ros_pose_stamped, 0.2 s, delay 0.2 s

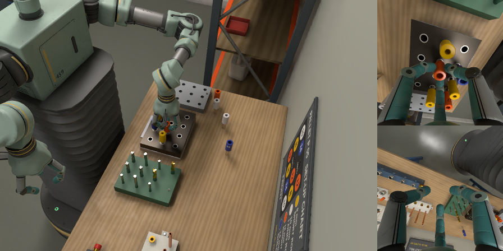R 280 -353 280, 0 0 -100, 0 100 0, 45, tips 0 -31 146, 26 15 146, -26 15 146. L 418 85 95, 0 0 -100, -61 -79 0, 20, tips 0 17 146, 16 -8 146, -16 -10 146. Base. Camera 759 -586 1041, -22 58 -78, 91 41 5
right_pose: {position: {x: 0.2803, y: -0.3530, z: 0.2800}, orientation: {x: 0.000, y: -1.000, z: 0.000, w: 0.001}}
right_gripper: {position: 0.0447}
right_thumb: {thumb_x: 0.0000, thumb_y: -0.0306, thumb_z: 0.1463}
right_index: {index_x: 0.0262, index_y: 0.0151, index_z: 0.1465}
right_middle: {middle_x: -0.0262, middle_y: 0.0151, middle_z: 0.1465}
left_pose: {position: {x: 0.4178, y: 0.0848, z: 0.0954}, orientation: {x: 0.946, y: -0.324, z: 0.000, w: 0.000}}
left_gripper: {position: 0.0203}
left_thumb: {thumb_x: 0.0000, thumb_y: 0.0173, thumb_z: 0.1461}
left_index: {index_x: 0.0164, index_y: -0.0085, index_z: 0.1462}
left_middle: {middle_x: -0.0160, middle_y: -0.0097, middle_z: 0.1459}
base: {forward: 0.0000, left: 0.0000, turn_left: 0.000}

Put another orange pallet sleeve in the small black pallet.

right_pose: {position: {x: 0.2804, y: -0.3532, z: 0.2799}, orientation: {x: 0.000, y: -1.000, z: 0.000, w: 0.001}}
right_gripper: {position: 0.0448}
right_thumb: {thumb_x: 0.0000, thumb_y: -0.0309, thumb_z: 0.1462}
right_index: {index_x: 0.0264, index_y: 0.0148, index_z: 0.1467}
right_middle: {middle_x: -0.0264, middle_y: 0.0148, middle_z: 0.1467}
left_pose: {position: {x: 0.4330, y: 0.1119, z: 0.1423}, orientation: {x: 0.961, y: -0.275, z: -0.001, w: 0.000}}
left_gripper: {position: 0.0323}
left_thumb: {thumb_x: 0.0000, thumb_y: 0.0258, thumb_z: 0.1465}
left_index: {index_x: 0.0226, index_y: -0.0123, index_z: 0.1464}
left_middle: {middle_x: -0.0223, middle_y: -0.0135, middle_z: 0.1462}
